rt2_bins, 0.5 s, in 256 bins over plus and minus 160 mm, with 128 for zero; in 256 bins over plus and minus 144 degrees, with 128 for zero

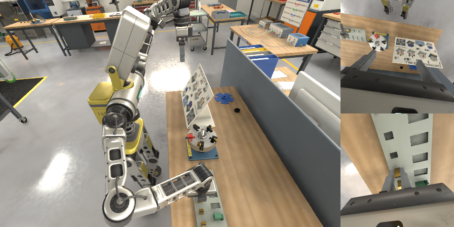R 389 -373 925, 0 0 -100, 100 9 0, 17. L 329 89 1393, 0 0 -100, 0 100 0, 110. Base. Camera 325 -647 1688, -8 74 -67, 100 4 -7

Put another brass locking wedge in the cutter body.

0 134 151 197 128 128 117 255 128 128 128 128 128 128 0 128 128 128
